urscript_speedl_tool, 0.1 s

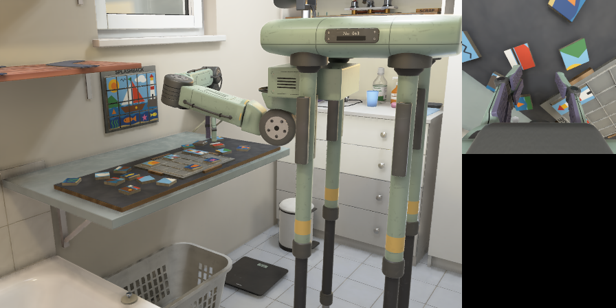R -82 419 1821, 1 100 -1, 21 -1 -98, 59. Base. Camera 490, 0 26 96, 100 2 0

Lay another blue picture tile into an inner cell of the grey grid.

speedl(in_tool([0.081, -0.088, 0.047, -0.06, -0.02, -0.83]), a=5)
rq_move(131)
set_base([0.000, 0.000, 0.00])
